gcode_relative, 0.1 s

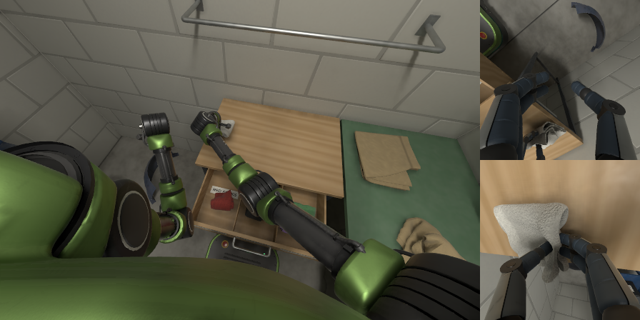R 618 266 840, 24 1 -97, -97 -2 -24, 5, tips 0 -18 145, 12 4 147, -12 5 146. L 470 461 902, 11 13 -99, 63 76 17, 34, tips 0 26 146, 12 -25 147, -12 -25 147. Base. Head 14 60. Camera 98 19 1538, 48 12 -87, 24 -97 0

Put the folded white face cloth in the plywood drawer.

T1 G91 G1 X0.2 Y-0.8 Z3.3 A0.2 B0.2 C0.0 S0.0
